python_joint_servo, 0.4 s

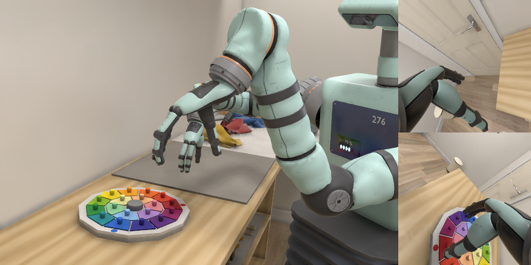R joints -18 73 28 134 108 -76 13, 338 -349 153, 0 -1 -100, 79 61 0, 75, tips 12 -4 104, 20 83 105, 5 83 105. L joints 78 -9 10 89 55 -162 82, 575 53 326, 0 0 -100, -100 0 0, 81, tips 13 10 103, 18 -89 104, 3 -89 105. Torso joints 234. Base. Camera 859 560 504, -49 -83 -24, -87 49 8
right.servo_j([-0.317, 1.274, 0.495, 2.336, 1.881, -1.334, 0.229])
right.gripper.move(0.075)
right.move_thumb(0.012, -0.004, 0.104)
right.move_index(0.020, 0.083, 0.105)
right.move_middle(0.005, 0.083, 0.105)
left.servo_j([1.370, -0.164, 0.174, 1.545, 0.957, -2.831, 1.428])
left.gripper.move(0.081)
left.move_thumb(0.013, 0.010, 0.103)
left.move_index(0.018, -0.089, 0.104)
left.move_middle(0.003, -0.089, 0.105)
torso.move(0.234)
base.move(0.000, 0.000, 0.000)

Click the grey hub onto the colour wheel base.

right.servo_j([-0.319, 1.274, 0.493, 2.337, 1.890, -1.336, 0.221])
right.gripper.move(0.074)
right.move_index(0.020, 0.082, 0.105)
left.servo_j([1.369, -0.166, 0.175, 1.548, 0.957, -2.833, 1.428])
